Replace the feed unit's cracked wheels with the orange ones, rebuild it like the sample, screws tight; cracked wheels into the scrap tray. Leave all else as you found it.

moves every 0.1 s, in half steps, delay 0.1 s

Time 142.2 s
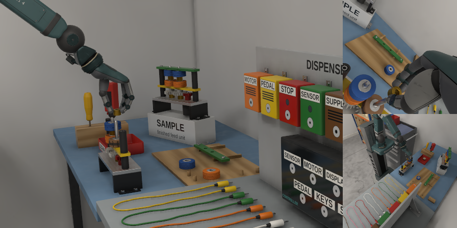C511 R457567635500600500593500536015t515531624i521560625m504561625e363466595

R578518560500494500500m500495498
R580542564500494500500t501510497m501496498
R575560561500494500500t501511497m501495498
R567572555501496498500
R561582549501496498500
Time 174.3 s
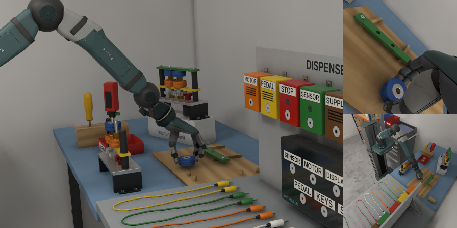C511 R501609648500600500594500533042t515519625i522575626m504576625e413495612

R449406482
R437410479
R434412477
R433412478
R433412478
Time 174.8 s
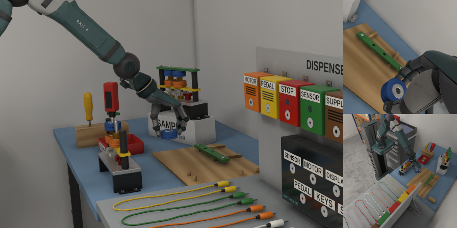C511 R486585643501600500594499533042t515519625i522575626m504576625e392477605

R431416477499498502500
R424436473
R415458471
R409480470
R409494470
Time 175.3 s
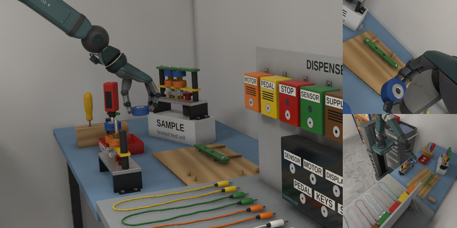C511 R466568636501600500594499534042t515519625i522575626m504576625e368467597

R431508477
R460514487
R485512494
hold
hold
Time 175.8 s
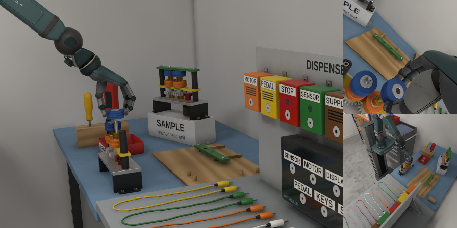C511 R453570632500600500594500534042t515519625i522575626m504576625e360466594

hold
R501508503
R499516502
R500520500
R500522500
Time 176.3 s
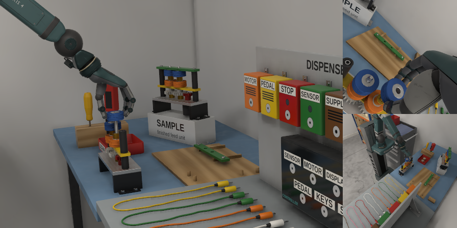C511 R453573632500600500594500534042t515519625i522575626m504576625e362466595

R500530500
R500536500
R500532500
R500522500t501512498i499491499m500496499
Rt500504500i500497500m500499500
